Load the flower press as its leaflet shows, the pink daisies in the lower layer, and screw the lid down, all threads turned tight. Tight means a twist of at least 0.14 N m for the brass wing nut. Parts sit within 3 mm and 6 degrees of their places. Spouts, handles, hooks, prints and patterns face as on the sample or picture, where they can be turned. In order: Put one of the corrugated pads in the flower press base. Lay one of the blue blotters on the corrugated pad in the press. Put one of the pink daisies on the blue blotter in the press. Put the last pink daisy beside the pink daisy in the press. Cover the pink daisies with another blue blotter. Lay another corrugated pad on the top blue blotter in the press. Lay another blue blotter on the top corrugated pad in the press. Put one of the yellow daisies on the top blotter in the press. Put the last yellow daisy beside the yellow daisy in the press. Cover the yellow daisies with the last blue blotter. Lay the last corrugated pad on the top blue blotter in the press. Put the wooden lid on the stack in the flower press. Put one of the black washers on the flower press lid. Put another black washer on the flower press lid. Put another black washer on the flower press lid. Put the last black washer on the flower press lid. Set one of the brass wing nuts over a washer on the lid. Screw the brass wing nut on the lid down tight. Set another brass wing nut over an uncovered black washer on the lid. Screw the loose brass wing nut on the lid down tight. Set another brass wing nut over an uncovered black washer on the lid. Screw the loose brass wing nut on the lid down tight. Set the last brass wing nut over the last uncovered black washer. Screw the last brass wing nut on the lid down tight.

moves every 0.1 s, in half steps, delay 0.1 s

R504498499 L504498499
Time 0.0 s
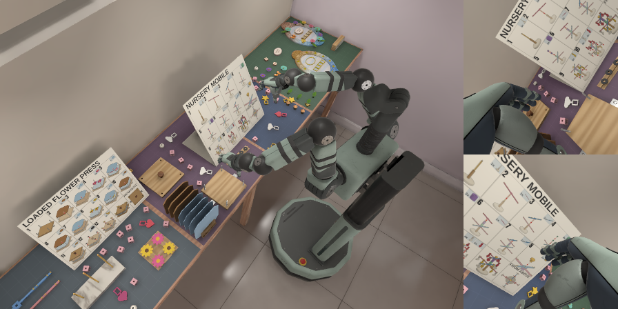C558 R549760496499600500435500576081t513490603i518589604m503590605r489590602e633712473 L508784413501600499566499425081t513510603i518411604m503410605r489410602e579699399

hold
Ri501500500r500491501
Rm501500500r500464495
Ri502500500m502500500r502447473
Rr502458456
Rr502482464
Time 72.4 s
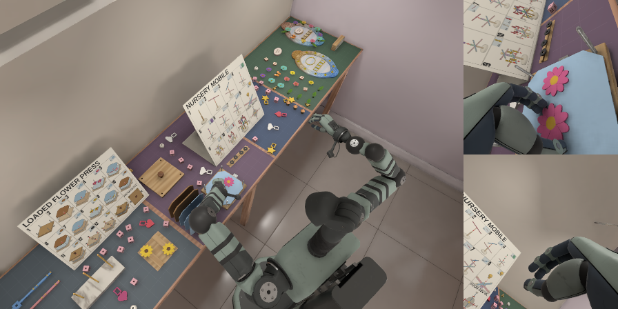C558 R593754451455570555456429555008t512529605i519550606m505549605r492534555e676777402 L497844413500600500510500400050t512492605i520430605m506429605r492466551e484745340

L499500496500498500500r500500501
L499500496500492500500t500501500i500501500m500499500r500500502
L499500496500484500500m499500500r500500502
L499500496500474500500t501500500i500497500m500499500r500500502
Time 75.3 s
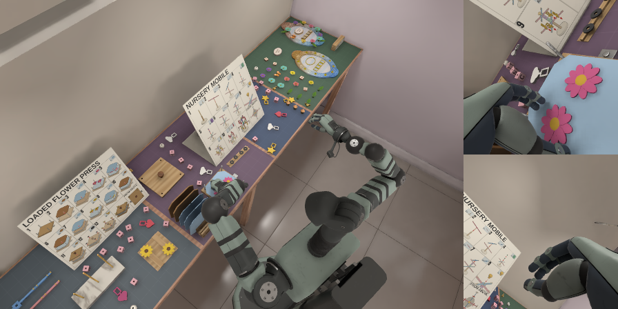C558 R593754451455570555456429555008t512529605i519550606m505549605r492534555e676777402 L496840412501600500565500424064t513499604i520423605m505422605r492466555e494744347

L499486498e497498497
Le499498498
hold
hold
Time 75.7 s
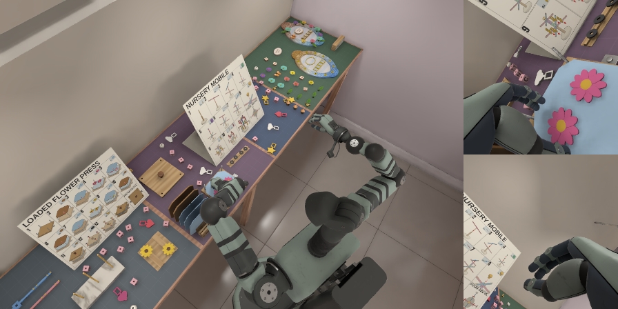C558 R593754451455570555456429555008t512529605i519550606m505549605r492534555e676777402 L496837412501600500565500424063t513498605i520423605m505423605r492466555e493743346

R479510492492496502500t500498500i500501500m500502500 L494482487502500501500
R456524486484490503500 L489462476506500505500
R433538478476484503500 L479434462510500507500
R417546472470482504500 L473416450513500511500
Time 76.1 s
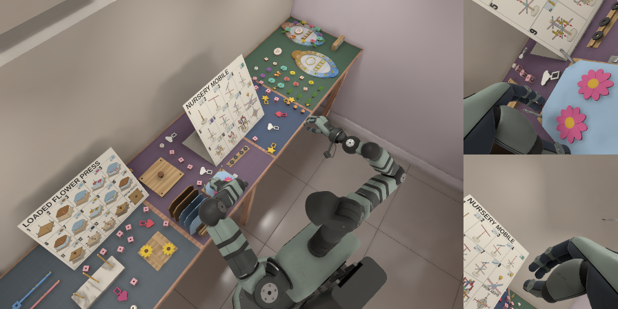C558 R587758450452574547454433558011t512527605i519551606m505551605r492534555e675775403 L494832410498600503564503424063t513498605i520423605m505423605r492466555e492739344

R409552466466482506500 L466408439516500512500
R410556462465482508500 L465410435516500512500
R415556458467484508500 L464412433514500513500
R417556457469486507500 L464412433514500513500
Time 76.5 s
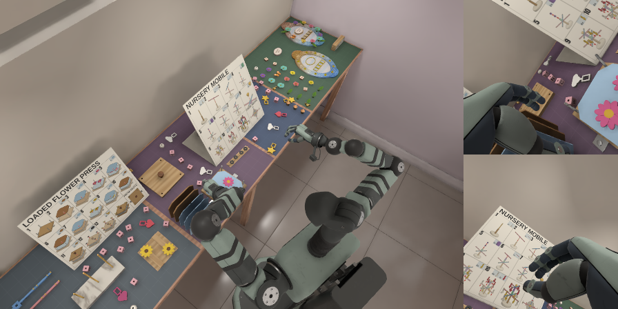C558 R567769442443580521449446567011t512527605i519551606m505551605r492534555e671767408 L487813398490598515563518425063t513498605i520423605m505423605r492466555e488726328

R416558456469488509500 L464412433514500513500e481464397
R418558453467488509500 L462412434514500513500e481476391
R419558449468490511500 L462414434514500513500
R420558448470490511500e441488540 L464414433514500513500
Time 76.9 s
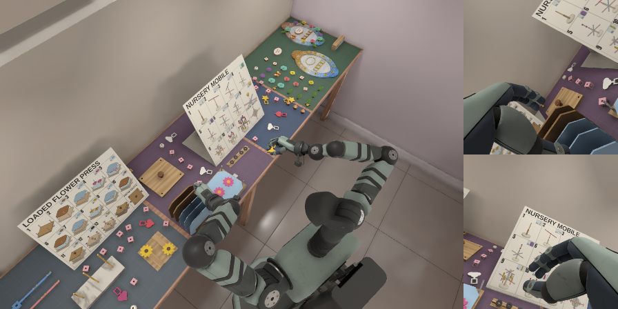C558 R549782432438578497445460573011t512527605i519551606m505551605r492534555e663759415 L479794385481595525561531427063t513498605i520423605m505423605r492466555e484717306

R422560448470492511500e433494542 L465412435516500512500e481518378
R422560448470492513500 L465414435516500512500e466550383
R421560444470494513500 L462414434514500513500e458574391
R421560444470494513500 L462418434514500513500e462588405
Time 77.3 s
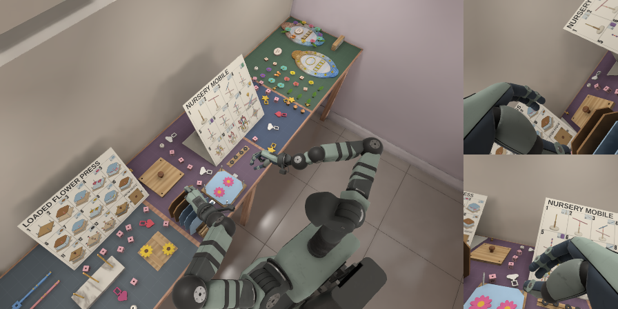C558 R532795421432570476444472578011t512527605i519551606m505551605r492534555e649757423 L471775371473589536557545432063t513498605i520423605m505423605r492466555e480721280

R424558445470494513500 L461428430514500513500e473592412
R426558444470494511500 L458438427516500512500e482600418
R425558443470494511500 L456448421516500512500e488614422
R425560441470494513500 L453462416514500513500e495626433
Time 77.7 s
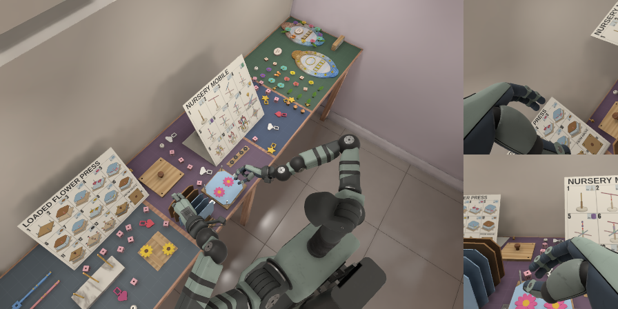C558 R515807409429557459442485580011t512527605i519551606m505551605r492534555e630762430 L461760357465582545553557437063t513498605i520423605m505423605r492466555e473741260

R426558440470494513500 L450478413514500513500
R429558441470494513500 L450490413514500513500
R440548451474496510500 L460494428512500511500e532600453
R458534464481498507500 L475498449509498508500e532562466
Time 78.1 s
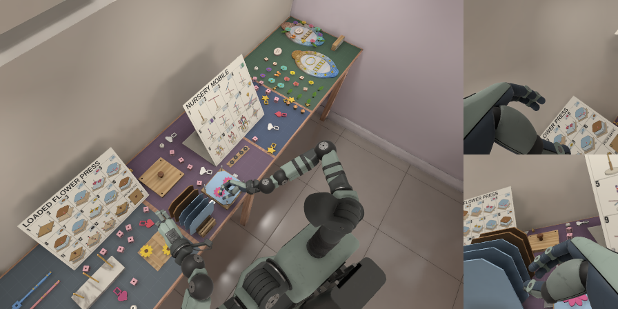C558 R499820396427540445439497579011t512527605i519551606m505551605r492534555e610776432 L450756339458574553547568444063t513498605i520423605m505423605r492466555e475769246

R480516483489500505500 L490498474e518528482
R496506495 Le505508494
R502500501
hold
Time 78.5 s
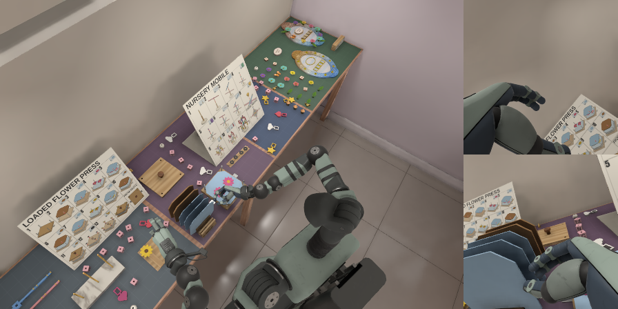C558 R494823393426534442439501579011t512527605i519551606m505551605r492534555e603782430 L447756334456571555546570446063t513498605i520423605m505423605r492466555e479777242

hold
hold
L504498501
L507498502
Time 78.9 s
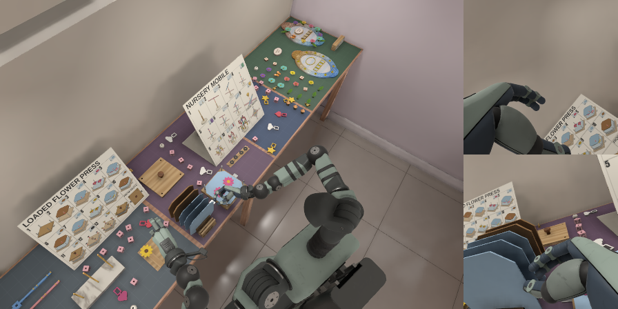C558 R494823393426534442439501579011t512527605i519551606m505551605r492534555e603782430 L447756334456571555546570446063t513498605i520423605m505423605r492466555e479777242

hold
hold
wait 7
R499500498501496502500
R498502499502494501500
